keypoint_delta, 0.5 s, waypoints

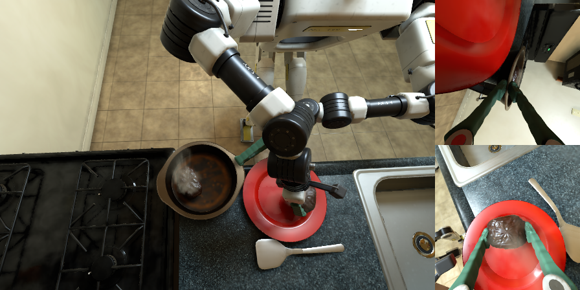R 277 617 95, 45 88 -13, -28 0 -96, 77. L 100 627 209, -79 34 -51, -29 -94 -18, 4. Camera 673, 4 92 39, 100 -4 0

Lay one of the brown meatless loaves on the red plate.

R501523500499500494501500503 L500499500502506501499497499
